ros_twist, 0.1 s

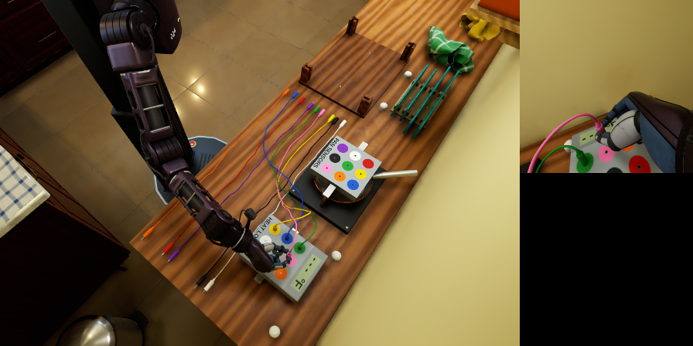R 513 -585 136, 76 30 -58, 37 -93 1, 2, tips 13 29 104, 13 50 105, 6 38 55, -8 36 49, -18 34 45. Base. Camera 476 -764 942, -7 46 -89, 99 12 -2

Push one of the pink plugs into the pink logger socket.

twist: {linear: {x: -0.150, y: -0.010, z: 0.088}, angular: {x: -0.41, y: 0.57, z: 0.20}}
gripper: {position: 0.001}
thumb: {thumb_x: 0.001, thumb_y: 0.010, thumb_z: 0.001}
index: {index_x: 0.000, index_y: -0.010, index_z: 0.000}
middle: {middle_x: 0.000, middle_y: 0.000, middle_z: -0.019}
ring: {ring_x: -0.010, ring_y: 0.000, ring_z: -0.010}
little: {little_x: -0.002, little_y: 0.010, little_z: -0.011}
cmd_vel: {linear: {x: 0.000, y: 0.000}, angular: {z: 0.00}}
